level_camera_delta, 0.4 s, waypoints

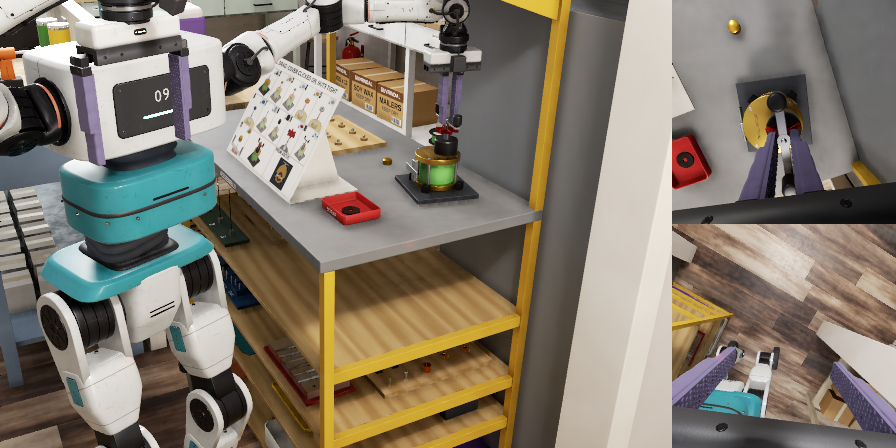R -263 337 977, 0 100 0, -67 0 -75, 128. L 275 542 1762, 0 100 1, 96 0 27, 17. Base. Camera 727, 0 43 91, 100 -1 0

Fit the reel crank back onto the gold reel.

R499500500 L500506499500500500517 B500500500
